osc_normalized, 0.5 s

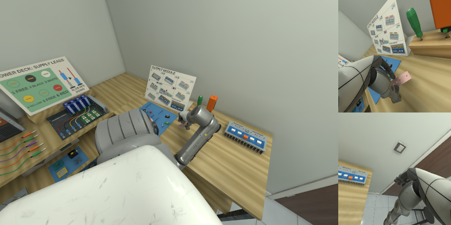R 561 -48 405, 0 0 -100, 100 0 0, 104, tips 9 -10 133, 25 112 135, 7 113 135, -11 113 131. L 389 437 93, -6 4 -100, -8 -100 -4, 10, tips 17 -32 122, 18 -70 124, 7 -48 70, -11 -46 62. Base. Head 63 45. Camera 92 73 661, 32 63 -70, 89 -46 0

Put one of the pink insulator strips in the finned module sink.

[0.001, -0.003, -0.001, 0.000, 0.000, 0.000, -1.00, 0.000, 0.000, 0.000, 0.000, 0.000, 0.000, 0.000, 0.000, 0.000, 0.000, 0.000, 0.000, 0.501, -0.448, -0.005, -0.020, -0.041, -0.463, 1.00, 0.000, 0.000, 0.000, 0.000, 0.000, 0.000, 0.000, 0.000, 0.000, 0.000, 0.000, 0.000, 0.000, 0.000, 0.000, 0.000, 0.000]
